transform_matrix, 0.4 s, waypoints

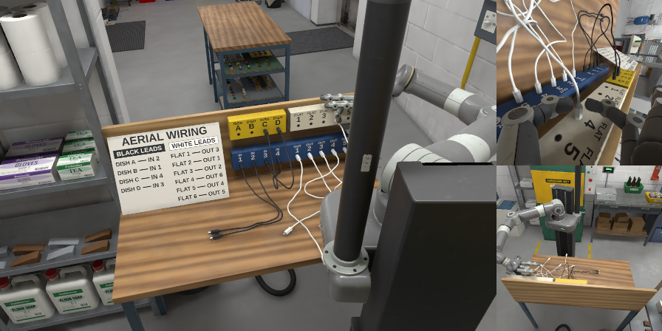R 670 48 223, -9 80 -60, -12 59 80, 17, tips 0 -21 158, 30 124 158, 0 19 160, -30 123 158. Base. Camera -558 301 944, 80 7 -59, 5 -100 -4
matrix: -0.989 -0.117 -0.090 0.670 -0.142 0.588 0.797 0.048 -0.040 0.801 -0.598 0.223; gripper: 0.017; thumb: 0.000 -0.021 0.158; index: 0.030 0.124 0.158; middle: 0.000 0.019 0.160; ring: -0.030 0.123 0.158
base: 0.000 0.000 0.000

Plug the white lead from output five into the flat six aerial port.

matrix: -0.988 -0.127 -0.085 0.646 -0.147 0.633 0.760 0.019 -0.043 0.764 -0.644 0.243; index: 0.030 0.124 0.157; ring: -0.030 0.126 0.156
